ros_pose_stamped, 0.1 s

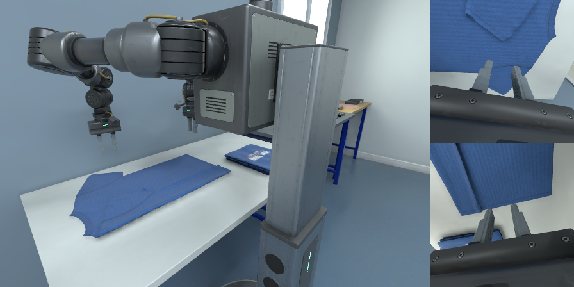R 550 -160 216, 0 0 -100, 100 0 0, 31. L 579 270 215, 0 0 -100, 17 99 0, 35. Base. Camera -339 569 531, 66 -67 -33, -71 -70 -1
right_pose: {position: {x: 0.5497, y: -0.1603, z: 0.2159}, orientation: {x: -0.706, y: -0.708, z: 0.000, w: 0.002}}
right_gripper: {position: 0.0310}
left_pose: {position: {x: 0.5794, y: 0.2696, z: 0.2152}, orientation: {x: 0.086, y: 0.996, z: -0.001, w: 0.001}}
left_gripper: {position: 0.0351}
base: {forward: 0.0000, left: 0.0000, turn_left: 0.000}

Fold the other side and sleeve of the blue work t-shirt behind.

right_pose: {position: {x: 0.5499, y: -0.1603, z: 0.1922}, orientation: {x: -0.706, y: -0.708, z: -0.001, w: 0.001}}
left_pose: {position: {x: 0.5798, y: 0.2698, z: 0.1920}, orientation: {x: 0.086, y: 0.996, z: -0.001, w: 0.001}}
